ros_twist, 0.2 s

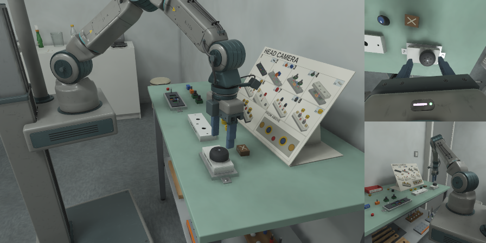R 390 -490 95, 0 1 -100, -2 -100 -1, 67. Base. Camera 32 -1015 444, 37 82 -43, 91 -42 -2

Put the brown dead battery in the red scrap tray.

twist: {linear: {x: 0.038, y: 0.020, z: -0.004}, angular: {x: -0.03, y: -0.01, z: 1.75}}
gripper: {position: 0.067}
cmd_vel: {linear: {x: 0.000, y: 0.000}, angular: {z: 0.00}}
